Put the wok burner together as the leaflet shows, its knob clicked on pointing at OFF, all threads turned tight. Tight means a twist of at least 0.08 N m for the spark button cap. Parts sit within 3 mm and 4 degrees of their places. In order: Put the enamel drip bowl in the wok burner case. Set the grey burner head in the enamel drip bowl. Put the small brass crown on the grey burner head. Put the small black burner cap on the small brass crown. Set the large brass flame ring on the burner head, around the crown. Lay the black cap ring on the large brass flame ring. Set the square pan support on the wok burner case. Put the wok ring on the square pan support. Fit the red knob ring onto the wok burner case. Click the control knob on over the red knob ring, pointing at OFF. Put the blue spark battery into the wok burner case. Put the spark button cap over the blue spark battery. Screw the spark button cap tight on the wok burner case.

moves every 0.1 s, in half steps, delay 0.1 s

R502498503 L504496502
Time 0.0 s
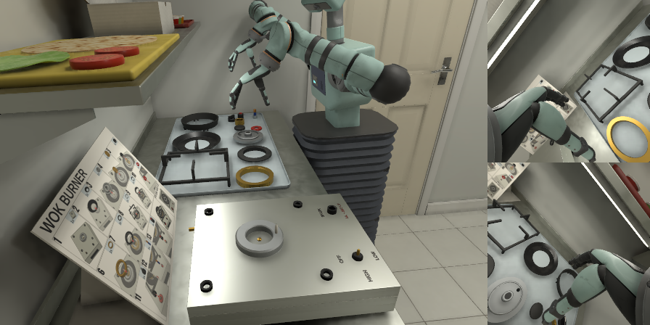C528 R496557568500600500400500492081t513490603i518589604m503590605e516506645 L501563468500600500600500508081t513510603i518411604m503411605e584545435

B498504500
B493513500
R505496497 B486526500
B480537500
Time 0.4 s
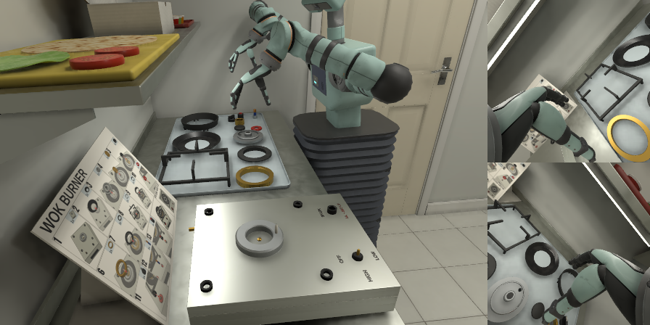C528 R498557565501600499400501492081t513490603i518589604m503590605e520506639 L503563465500600499600500508081t513510603i518411604m503411605e588545429

B475545500
L509500488 B472549500
B473550500
B475547501
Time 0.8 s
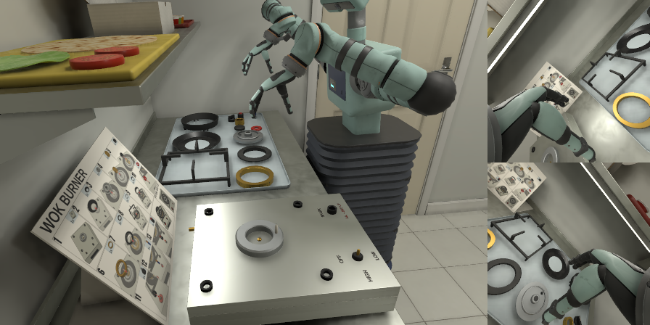C528 R514557541500600501400500492081t513490603i518589604m503590605e533506619 L518563442499600500600501508081t513510603i518411604m503411605e601545409

B479539501
B484529500
B490517500
hold
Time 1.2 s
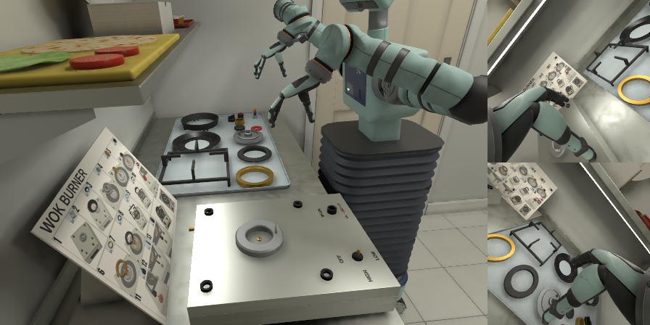C528 R522557528500600501400500492081t513490603i518589604m503590605e542506607 L527564429500600500600500508081t513510603i518411604m503411605e610543397

hold
hold
hold
hold
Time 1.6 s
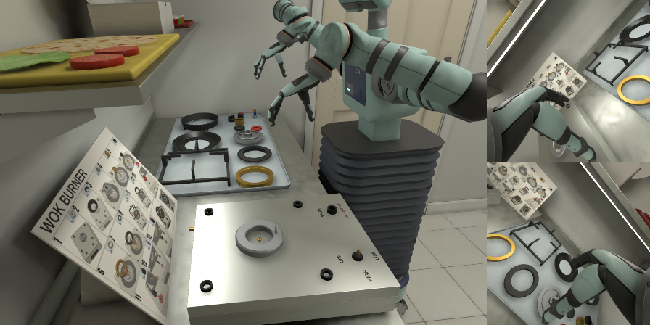C528 R521557531501600500400501492081t513490603i518589604m503590605e541506607 L526563431500600500600500508081t513510603i518411604m503411605e610544397

hold
hold
hold
hold
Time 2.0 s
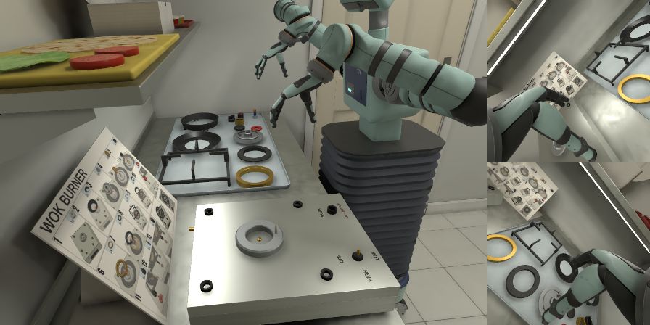C528 R522557529500600500400500492081t513490603i518589604m503590605e541506607 L527563430500600500600500508081t513510603i518411604m503411605e610545396

hold
hold
hold
Li501500500m501500500
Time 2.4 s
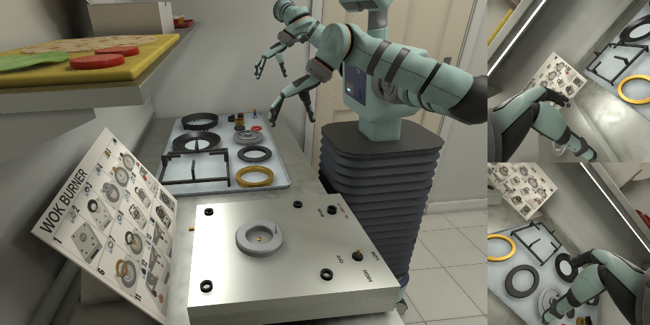C528 R521557529500600500400500492081t513490603i518589604m503590605e541506606 L526563430500600500600500508081t513510603i518411604m503411605e610545396

Li502500500
Lm502500500
hold
hold
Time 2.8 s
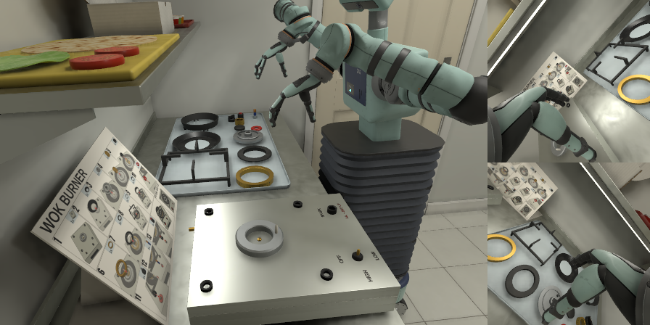C528 R521557530500600500400500492081t513490603i518589604m503590605e541506607 L526563430500600500600500508081t513510603i520411604m505411605e610545396

hold
hold
hold
hold
Ri501500500m501500500
Ri502500500
Rm502500500
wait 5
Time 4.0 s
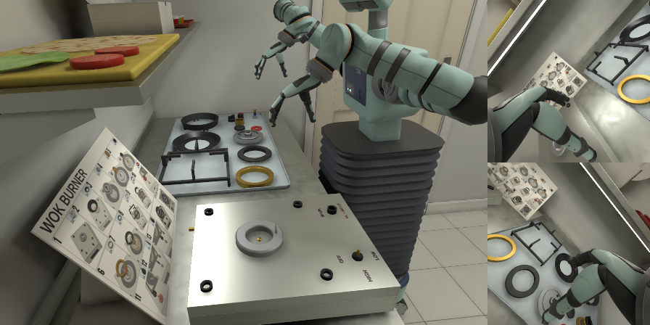C528 R521557529500600500400500492081t513490603i520589604m506590605e541506606 L526563430500600500600500508081t513510603i520411604m506411605e610545396

R503500501496502498500
R505506497491504492500e496508505
R507512492483508482500
R511516487476514475500e489520509
R512520481468520465500e490522510
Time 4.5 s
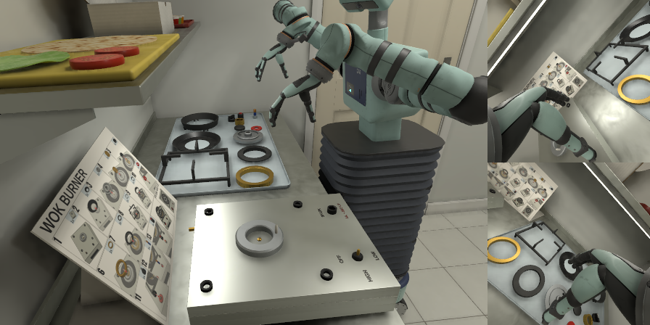C528 R523559527510599490401509496081t513490603i520589604m506590605e540509608 L526563430500600500600500508081t513510603i520411604m506411605e610545396

R515520475460526456500e488528516
R515516470454534448500e484540521
R512508465448544438500e484546523
R507498461443552426500e484552523
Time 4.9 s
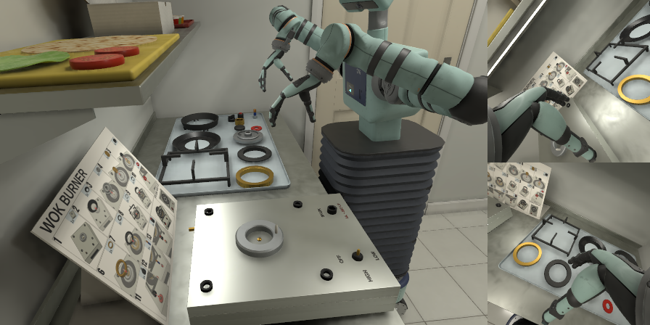C528 R526563519537582456411545510081t513490603i520589604m506590605e537517612 L526563430500600500600500508081t513510603i520411604m506411605e610545396

R495484459438562418500e485560530
R474470464436574405500e491560536
R448460475433582393500e493564536
R416456491433590384500e496570537
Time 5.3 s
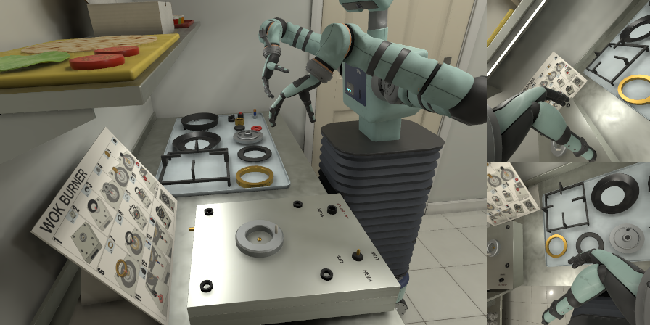C528 R523557509536521409467594509081t513490603i520589604m506590605e535530619 L526563430500600500600500508081t513510603i520411604m506411605e610545396

R382460515431596373500e502570538
R350478548429602361500e507572540
R323504586424606357500e513578543
R307530617418606374500
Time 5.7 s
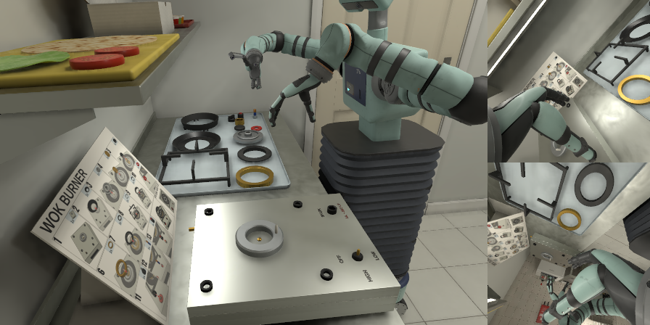C528 R491550515454473415548572451081t513490603i520589604m506590605e536545628 L526563430500600500600500508081t513510603i520411604m506411605e610545396

R306536624424604424500
R321516613445600493500
R346490613469602539500
R372484639472610535500
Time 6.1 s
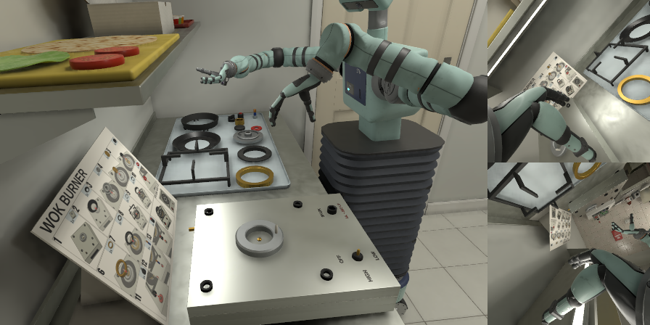C528 R448554542405471487508517402081t513490603i520589604m506590605e535567624 L526563430500600500600500508081t513510603i520411604m506411605e610545396

R402494673441606502500e490570439
R429512689398590476500e488530451
R457528677370574471500e483502459
R481544647364566477500e483486463
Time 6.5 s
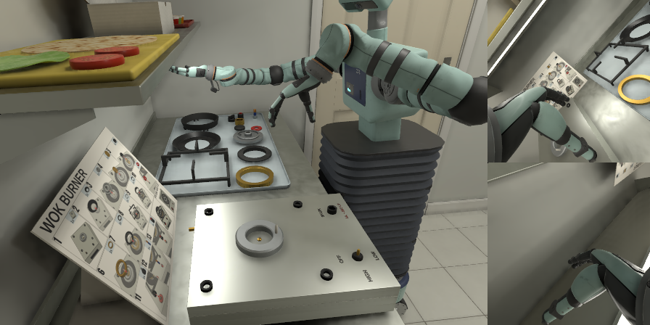C528 R427556583424496565439470427081t513490603i520589604m506590605e533575615 L526563430500600500600500508081t513510603i520411604m506411605e610545396

R502552615370564483500e483480466
R517558585381564486500e484478468
R528558560396564489500e484478472
R536554539411562489500e487478473
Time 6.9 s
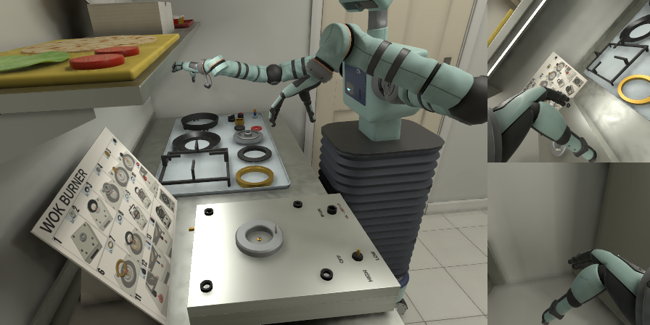C528 R429572606462570561416446510081t513490603i520589604m506590605e530571610 L526563430500600500600500508081t513510603i520411604m506411605e610545396

R539546524424558489500e488478475
R539538512437554488500e490478476
R539532503449548488500e490480478
R534524499459540489500e493482483
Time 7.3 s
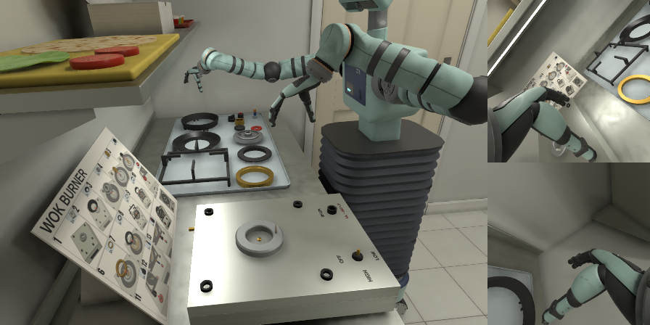C528 R438584609488596525430474567081t513490603i520589604m506590605e528568606 L526563430500600500600500508081t513510603i520411604m506411605e610545396

R530516496467532491500e492486486
R525512495474526492500e495488487
R519508496482520492500e495488487
R513502499490512494500e497490490
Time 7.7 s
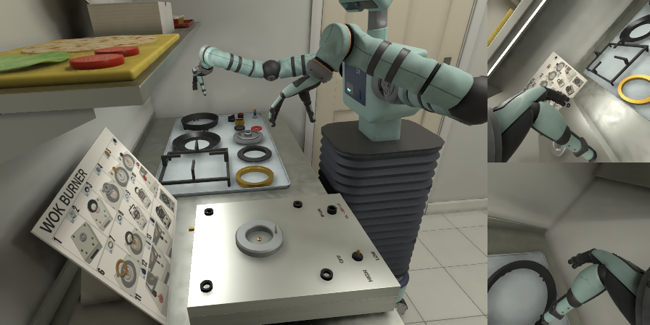C528 R444588607498600503447496585081t513490603i520589604m506590605e527566604 L526563430500600500600500508081t513510603i520411604m506411605e610545396

R509498499496506498500e499494494
R505498501
hold
hold
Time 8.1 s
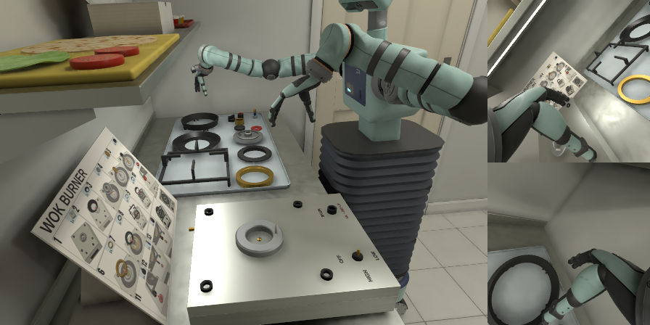C528 R445589607500600500451500587081t513490603i520589604m506590605e527565603 L526563430500600500600500508081t513510603i520411604m506411605e610545396

hold
hold
R505496501
R506494503
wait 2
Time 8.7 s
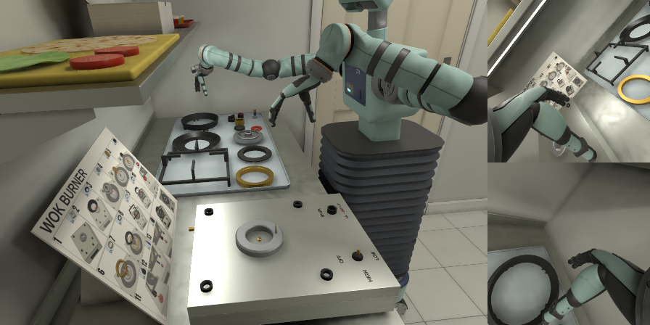C528 R445589607500600500451500587081t513490603i520589604m506590605e527566604 L526563430500600500600500508081t513510603i520411604m506411605e610545396

R505500501t500501500i500497501m500499500 L494504522501506502500t500499500i500503501m500501500
R505504501t500506501i500491501m500493500 L485512546499510503500t500494501i500509501m500507500
R504510502t500511501i500486501m500488500 L479518563499514505500t500489501i500514501m500512500e472470507
R502512503t500515501i500488500m500488500 L474524578501518506500t500485501i500512500m500512500e440524500
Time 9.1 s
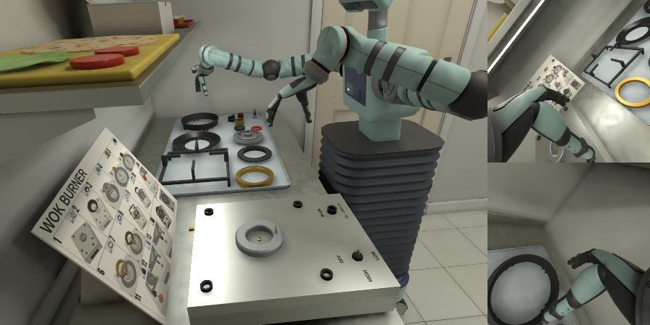C528 R446590607500600500451500587078t513493604i520582606m506585605e528567604 L524566436499600499600501503078t513507604i520418606m506415605e607539398

R501512502t500513500i500490500m500488500 L465530592502522508500t500487500i500510500m500512500e408568500
R502514499t500512500i500489500m500488500 L459534605501526509500t500489500i500511500m500512500e388584514
R503516501t500512500i500489500m500488500 L457534608501526509500t500488500i500511500m500512500e387580529
R504516502t500512500i500489500m500488500 L459534609502526508500t500488500i500511500m500512500e398574539
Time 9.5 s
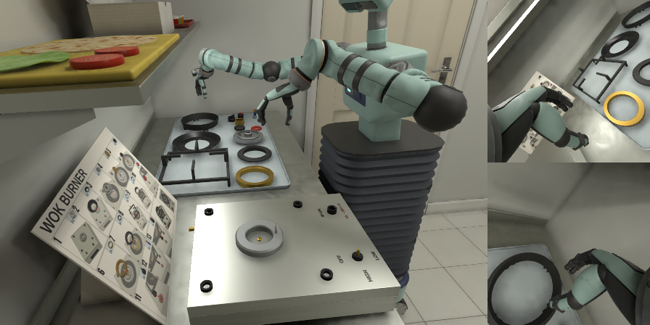C528 R445593607500600500451500587047t513509605i520567606m505570605e528568604 L515573457493600501599507486047t513491605i520433606m506431605e585555401

R505516501t500511500i500494500m500489500 L462534610503526510500t500489500i500506500m500511500e406572550
R505514501t500503500i500494500m500495500 L459534609503526510500t500497500i500506500m500505500e413570557
R505514501t500503500m500496500 L458536607503526510500t500497500m500504500e421566567
R504516500t500506499i500495499m500496499 L457536606505526509500t500495499i500504499m500503499e431564572
